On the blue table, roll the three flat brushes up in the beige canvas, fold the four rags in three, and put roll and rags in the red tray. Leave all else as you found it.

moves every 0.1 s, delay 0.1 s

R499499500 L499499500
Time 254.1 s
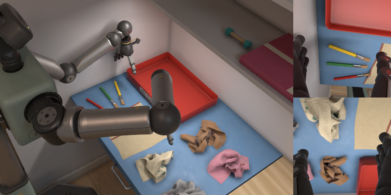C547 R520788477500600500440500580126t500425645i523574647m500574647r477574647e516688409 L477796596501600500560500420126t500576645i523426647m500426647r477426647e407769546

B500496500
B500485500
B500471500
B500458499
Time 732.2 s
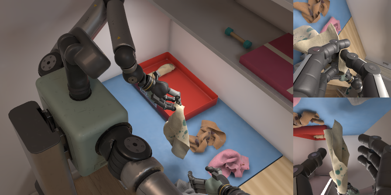C547 R559791424457550575415505448059t500461645i523538647m500538646r477538647e548708319 L534743474573568498567427486000t500505644i523504644m500489649r477507643e469665541

hold
hold
hold
hold
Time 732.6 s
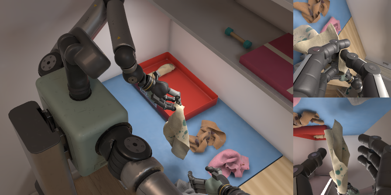C547 R559791424457550575415505448059t500461645i523538647m500538646r477538647e548708319 L534743474573568498567427486000t500505644i523504644m500489649r477507643e469665541

hold
R499498500 L498498500
R499493500e501494501 L498493500e501495500
R498484500e501486501 L498485500e501487500
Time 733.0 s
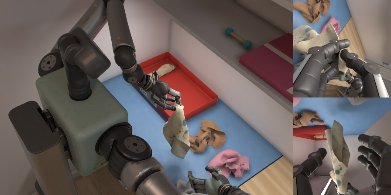C547 R559790424457550575415505448059t500461645i523538647m500538646r477538647e548707319 L534743474573568498567427486000t500505644i523504644m500489649r477507643e469664541

R498477500e500480500 L498477500e500480501
R498474500e499479500 L498473500e498478501
R499474501e500479500 L499474500e498478501
R499477501e501480501 L499478500e500480500
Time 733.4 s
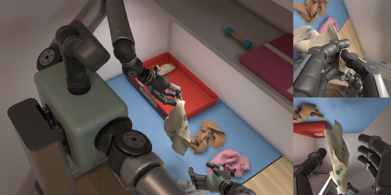C547 R559780424457550575415505448059t500461645i523538647m500538646r477538647e547698318 L534732474573568498567427486000t500505644i523504644m500489649r477507643e468654541

R499480500e502480501 L498480500e501482500
R499480500e502480501 L498480500e501482501
R498480500e501480501 L498480500e501481501
R498483501e503481502 L498483501e503483500
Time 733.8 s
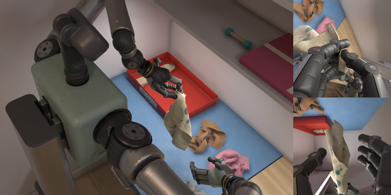C547 R559771424457550575415505448059t500461645i523538647m500538646r477538647e547689318 L534724473573568498567427486000t500505644i523504644m500489649r477507643e468646541

R498490501e503487503 L498491500e503490500
L498498500e502498500
hold
hold
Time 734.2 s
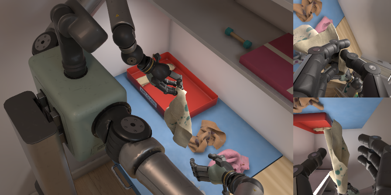C547 R559768424457550575415505448059t500461645i523538647m500538646r477538647e548686319 L534721473573568498567427486000t500505644i523505644m500489649r477507643e469643541

hold
hold
hold
R504502507500498501500t500504500i500496500m500497500r500496500
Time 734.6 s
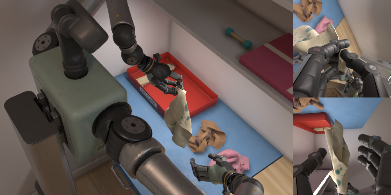C547 R559768424457550575415505448059t500461645i523538647m500538646r477538647e548686319 L534721474573568498567427486000t500505644i523505644m500489649r477507643e469643541

R510506515501496502500t500502500i500499500m500499500r500499500
R514510524502493503500t500507499i500497500m500497500r500496500
R514513528503491504500t500502500i500498500
R511515529503490505500t500503500
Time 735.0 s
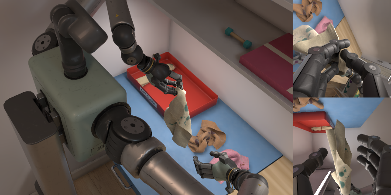C547 R563771432449547572419503441053t500465645i523535647m500536646r477535647e559691331 L534721473573568498567427486000t500505644i523505644m500489649r477507643e469643541

R507515527503490505500t500508498i500494499m500495499r500495499
R502515525503490504500t500501500i500499500m500499500r500499500
R498515522503490504500t500498500m500499500
R493516520503490505500t500496501
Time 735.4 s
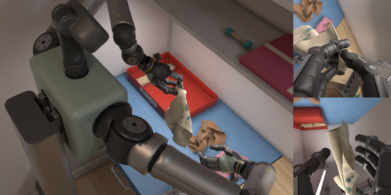C547 R566778443435539565429500429046t500469644i523532646m500533646r477532646e569699350 L534721474573568498567427486000t500505644i523505644m500489649r477507643e469643541

R489516518504490505500
R484517516504490504500
R480517514504491504500
R481514511503493503500
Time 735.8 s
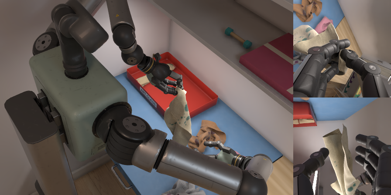C547 R561786450423530556441500419050t500466645i523533647m500533646r477533647e573706366 L534721474573568498567427486000t500505644i523505644m500489649r477507643e469643541

R485510507502495502500
R490504503501497501500
hold
hold
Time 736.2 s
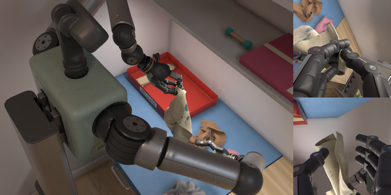C547 R555790453418526552447500415050t500465645i523533647m500533646r477533647e573708371 L534721474573568498567427486000t500505644i523505644m500489649r477507643e469643541

R499499500500500500500
hold
hold
hold
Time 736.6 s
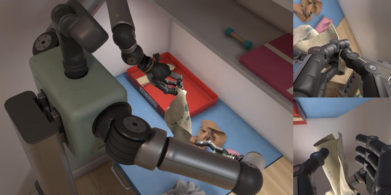C547 R555790452418526551447500415050t500465645i523533647m500533646r477533647e573708371 L534721474573568498567427486000t500505644i523505644m500489649r477507643e469643541

hold
hold
hold
hold
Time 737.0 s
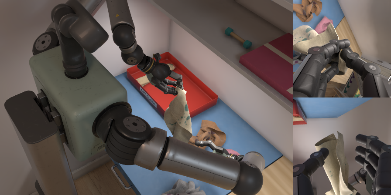C547 R555790452418526552447500415050t500465645i523533647m500533646r477533647e573708371 L534721474573568498567427486000t500505644i523505644m500489649r477507643e469643541

hold
hold
hold
hold
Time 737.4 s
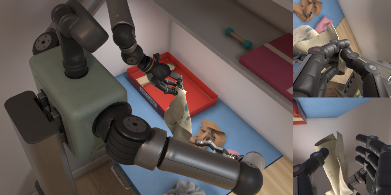C547 R555790453418526552447500415050t500465645i523533647m500533646r477533647e573708371 L534721474573568498567427486000t500505644i523505644m500489649r477507643e469643541

hold
hold
R496500503t500502500i500498500m500499500r500498500
R492502505t500505500i500495500m500496500r500495500
R487504507
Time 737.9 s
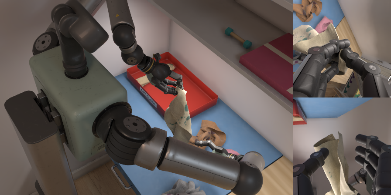C547 R554790454418526552447500415047t500467645i523531647m500532646r477531647e573709371 L534721474573568498567427486000t500505644i523505644m500489649r477507643e469643541

R485505509500500500500t500502500i500499500m500499500r500499500
R484505510t500507499i500497499m500497500r500497499
R484505510t500501500i500499500m500498500r500499500
R487504507t500505499i500497500m500498500r500497500
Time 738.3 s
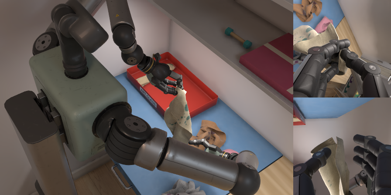C547 R549792457418526551447500415040t500471645i523528646m500529646r477528646e572711372 L534721474573568498567427486000t500505644i523505644m500489649r477507643e469643541

R490502506t500499500i500500501r500501500
Rr500501500
R497500501i500501500
hold
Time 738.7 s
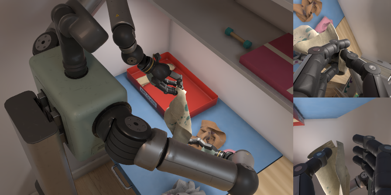C547 R546794459418526551447500415039t500471644i523528647m500528646r477528646e571713372 L534721474573568498567427486000t500505644i523505644m500489649r477507643e469643541

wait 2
R498499501t500503500i500496500m500497500r500497500
R497500503t500504500i500495500m500496500r500495500
R496500504i500495500m500496500
R496500503t500504500i500495500m500496500r500495500
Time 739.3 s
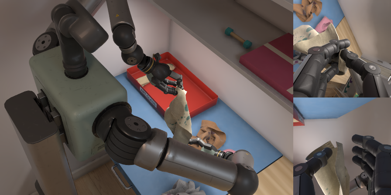C547 R545794459418526551447500415035t500473644i523525647m500526646r477526646e571714373 L534721474573568498567427486000t500505644i523505644m500489649r477507643e469643541

Rt500504500i500495500m500496500r500495500
Rt500504500i500495500m500496500r500495500
R498499500t500504500i500495500m500496500r500495500
Rt500504500i500495500m500496500r500495500
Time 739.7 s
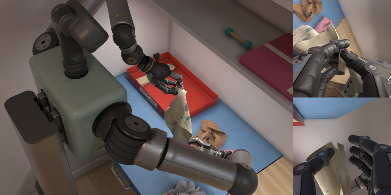C547 R545794460418526551447500415025t500478644i523519647m500521646r477519646e571714373 L534721474573568498567427486000t500505644i523505644m500489649r477507643e469643541

Rt500504501i500495500m500496501r500495500
Rt500504501i500495500m500496501r500495500
Rt500504500i500495500m500495500r500495500
Rt500505500i500495500m500494500r500495500
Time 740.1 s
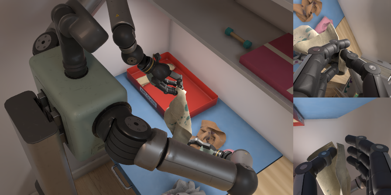C547 R544794460418526551447500415016t500482645i523513647m500516647r477513647e571714373 L534721474573568498567427486000t500505644i523505644m500489649r477507643e469643541

Rt500505500i500494500m500494500r500495500
Rt500505500i500494500m500494500r500495500
Rt500505500i500495500m500494500r500495500
Rt500505500m500494500r500496500
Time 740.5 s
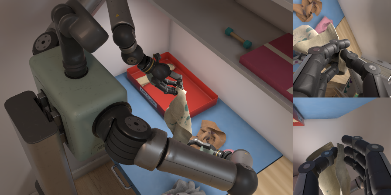C547 R544794460418526551447500415004t500487645i523507647m500509647r477508647e571714373 L534721474573568498567427486000t500505644i523505644m500489649r477507643e469643541

Rt500505500i500496500m500494500r500495500
Rt500506500i500495500m500493499r500495500
Rr500495500
Rt500507497i500497499r500497499
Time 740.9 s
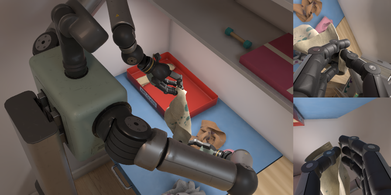C547 R544794460418526551447500415000t500489647i523502647m500507649r477503647e571714373 L534721474573568498567427486000t500505644i523505644m500489649r477507643e469643541

Rt500513494i500494497m500489496r500494497
Rt500519491i500492496m500486494r500492496
Rt500519491m500485494
Rr500493497
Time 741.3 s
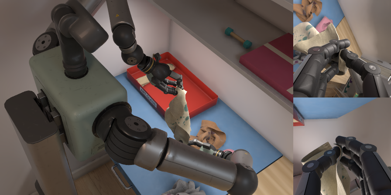C547 R544794460418526551447500415000t500491646i523496644m500508649r477500646e571714373 L534721474573568498567427486000t500505644i523505644m500489649r477507643e469643541

Rt500517491
hold
hold
hold
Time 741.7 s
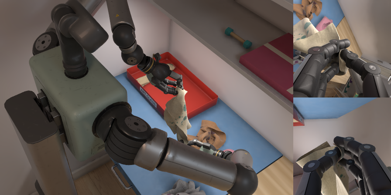C547 R544794460418526551447500415000t500493645i523495644m500509650r477496644e571714373 L534721474573568498567427486000t500505644i523505644m500489649r477507643e469643541

hold
hold
hold
hold
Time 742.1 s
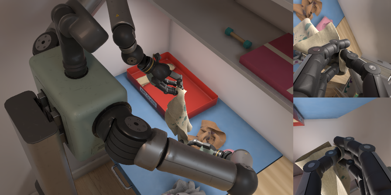C547 R544794460418526551447500415000t500493645i523495644m500509650r477496644e571714373 L534721474573568498567427486000t500505644i523505644m500489649r477507643e469643541

hold
hold
hold
hold
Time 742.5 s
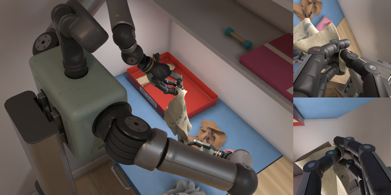C547 R544794460418526551447500415000t500493645i523495644m500509650r477496644e571714373 L534721474573568498567427486000t500505644i523505644m500489649r477507643e469643541

hold
hold
hold
hold
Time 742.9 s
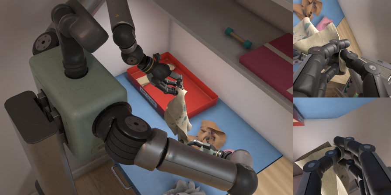C547 R544794460418526552447500415000t500493645i523495644m500509650r477496644e571714373 L534721474573568498567427486000t500505644i523505644m500489649r477507643e469643541

hold
hold
hold
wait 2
R499499500 L499499500 B499499502
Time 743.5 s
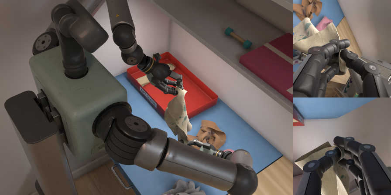C547 R544794460418526552447500415000t500493645i523495644m500509650r477496644e571714373 L534721474573568498567427486000t500505644i523505644m500489649r477507643e469643541

R500499500500501500500 L501499501500501499500 B498497505
R502499500500502500500 L502499501500502500500 B496495509
R503499499500503500500 L503499500500502500500 B494493513
R503499499500503500500 L504499500500503500500 B493492516
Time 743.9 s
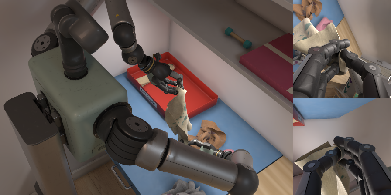C547 R545794461418526552447500415000t500493645i523495644m500509650r477496644e572714372 L534721474573568498567427487000t500505644i523505644m500489649r477507643e465645541

R503499499500503500500 L505499500500504500500 B492491518
R505500499500504500500 L506499501500504500500 B491490520
R505500500500505500500 L506499502500504499500 B491489521
R505499499500504500500 L507498502500504499500 B491489521
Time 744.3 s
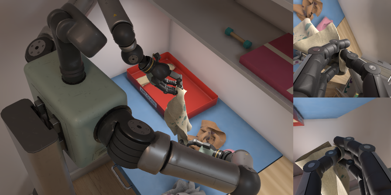C547 R544794461418526552447500415000t500493645i523495644m500509650r477496644e574715371 L533721474573568499567427486000t500505644i523505644m500489649r477507643e455649540

R505499499500504500500 L507499501500504500500 B491489521
R505499499500504499500 L506500501500504500500 B491489520
R504499499500504499500 L505499501500504500500 B492490519
R504499500500503500500 L505499501499503500500 B492491517
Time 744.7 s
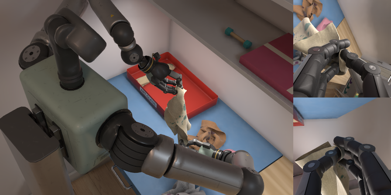C547 R544794461418526551447500415000t500493645i523495644m500509650r477496644e576715370 L533721474573568499567427486000t500505644i523505644m500489649r477507643e445653538

R503499500500502500500 L503499501499502499500 B494493514
R502499500500502500500 L502499501500502499500 B495495510
B497497507
R499500500500501500500 L499500501500501500500
